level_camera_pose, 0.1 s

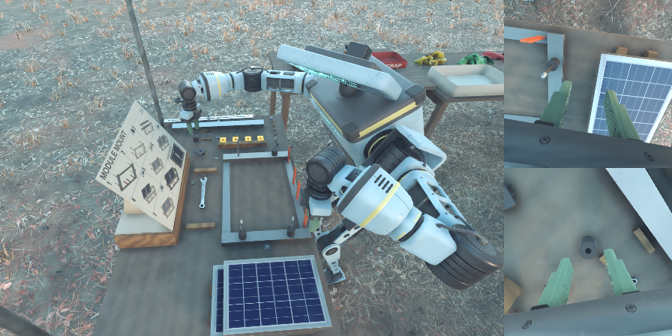R -292 773 1103, 0 100 0, 42 0 91, 42. L 164 620 446, -1 100 0, -3 0 -100, 42. Base. Camera 1643, 0 69 73, 100 0 0
R427693526500600500542500591042 L541655361499600500497500400042 B500500500

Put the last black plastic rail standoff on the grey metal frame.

R427694526500600500540500592042
